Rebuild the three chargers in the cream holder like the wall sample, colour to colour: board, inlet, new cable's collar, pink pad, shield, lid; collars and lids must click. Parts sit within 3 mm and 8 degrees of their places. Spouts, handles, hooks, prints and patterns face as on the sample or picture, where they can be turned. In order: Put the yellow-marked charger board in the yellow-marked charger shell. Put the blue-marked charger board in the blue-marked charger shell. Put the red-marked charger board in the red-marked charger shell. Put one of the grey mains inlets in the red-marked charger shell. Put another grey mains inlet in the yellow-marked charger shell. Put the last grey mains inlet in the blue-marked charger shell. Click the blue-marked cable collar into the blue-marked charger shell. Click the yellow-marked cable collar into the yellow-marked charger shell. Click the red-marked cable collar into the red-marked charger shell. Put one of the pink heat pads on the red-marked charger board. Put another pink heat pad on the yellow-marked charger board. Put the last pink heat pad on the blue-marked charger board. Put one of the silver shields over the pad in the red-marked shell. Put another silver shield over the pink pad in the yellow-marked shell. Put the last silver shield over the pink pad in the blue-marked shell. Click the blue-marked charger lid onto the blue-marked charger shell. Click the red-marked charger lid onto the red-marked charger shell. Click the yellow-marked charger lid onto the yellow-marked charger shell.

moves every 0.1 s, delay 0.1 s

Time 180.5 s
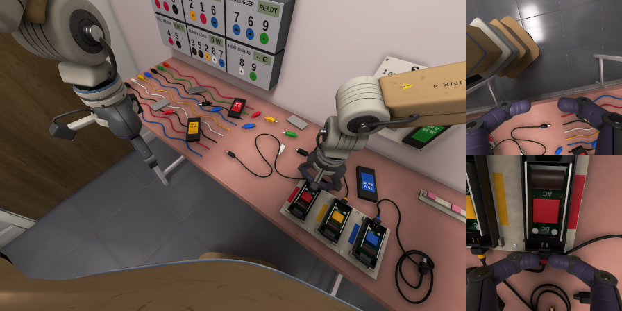C554 R562627316512599505422506562010t500487631i500513631e592526292 L454581308500600500433500575032t500525630i500476631e403496296 E509554

Rt500495500i500505500
hold
hold
hold
Rt500501500
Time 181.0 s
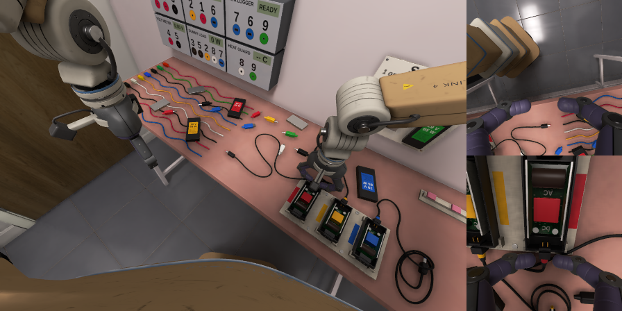C554 R562627316512599505422506562020t500481631i500518631e592526292 L454581308500600500433500575032t500525630i500476631e403496295 E509554

hold
Rt500501499
hold
Ri500499500 E498500
E483500
E460500
E441500
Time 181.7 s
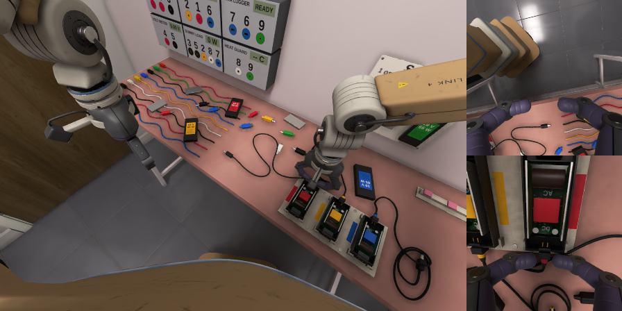C554 R559627318512599506420506559018t500482630i500517631e590526295 L451581306500600500431500572032t500525630i500476631e401496292 E507554

E443500
hold
hold
hold
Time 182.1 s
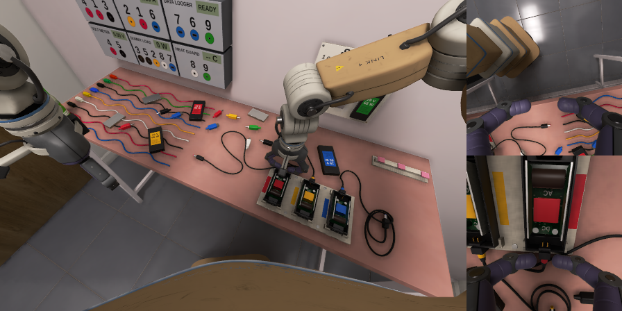C554 R540627328511599508409506541018t500482630i500517631e575526312 L437581294500600500417500556032t500525630i500476631e390496269 E495554

hold
hold
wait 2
R500493499t500496501i500504500
R502486498
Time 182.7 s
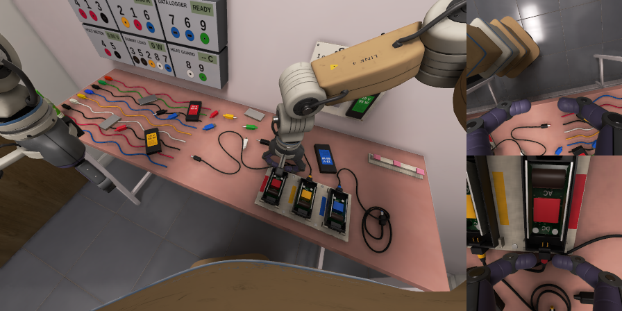C554 R539627329511599508408506540018t500482630i500517631e574526313 L436581293500600500417500555032t500525630i500476631e390496268 E494554

R512478499t500496500
R524474501499500501500e523480493
R538479503
R548488505499500501500
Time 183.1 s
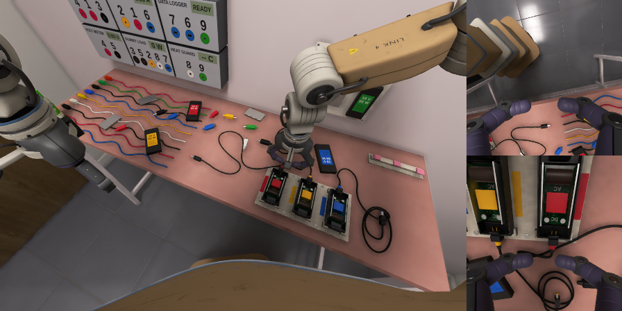C554 R544619329510599508408506540026t500478630i500521631e580520311 L436581293500600500417500555032t500525630i500476631e390496268 E494554

R554494507499501501500
R554498507498501502500
R554499507498500502500
R554499506498500502500e540510481
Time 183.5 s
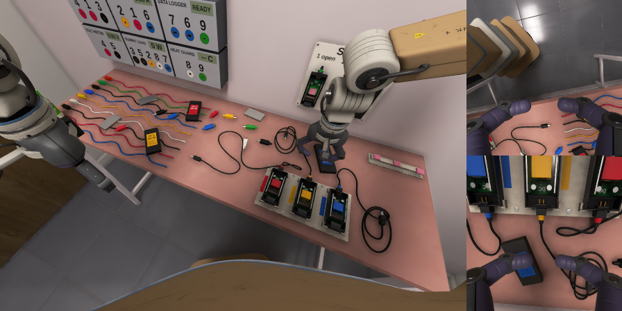C554 R565616333507600506409504540026t500478630i500521631e599518305 L436581293500600500417500555032t500525630i500476631e390496268 E494554

R553499507498501502500e536509480
R552499507498501502500e530510481
R552498507498500502500e524510483
R552499506499500502500
